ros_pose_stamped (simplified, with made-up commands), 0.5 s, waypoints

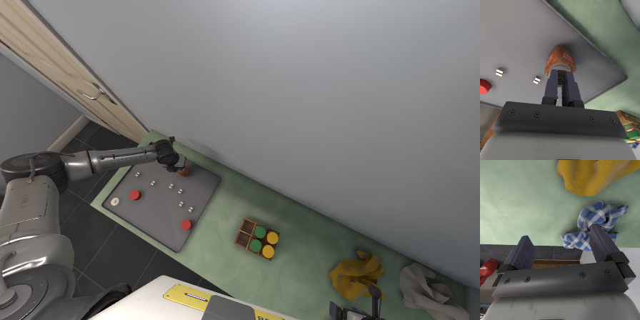R 50 -399 169, 0 0 -100, 0 -100 0, 94. L 403 368 98, 0 0 -100, 21 -98 0, 12. Base. Head 15 69. Camera 214 15 885, 35 9 -93, 26 -97 0
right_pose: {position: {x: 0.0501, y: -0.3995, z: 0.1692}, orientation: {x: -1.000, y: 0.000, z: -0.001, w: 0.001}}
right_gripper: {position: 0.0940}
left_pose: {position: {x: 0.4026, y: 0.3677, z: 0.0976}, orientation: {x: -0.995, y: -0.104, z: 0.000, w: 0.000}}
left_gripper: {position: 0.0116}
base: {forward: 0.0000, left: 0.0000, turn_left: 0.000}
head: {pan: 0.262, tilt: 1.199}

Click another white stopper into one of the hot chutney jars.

right_pose: {position: {x: 0.0502, y: -0.3990, z: 0.1691}, orientation: {x: -1.000, y: 0.000, z: 0.000, w: 0.000}}
left_pose: {position: {x: 0.4026, y: 0.3677, z: 0.0816}, orientation: {x: -0.994, y: -0.105, z: 0.000, w: 0.000}}
left_gripper: {position: 0.0001}
base: {forward: 0.0002, left: 0.0002, turn_left: 0.000}
head: {pan: 0.263, tilt: 1.199}
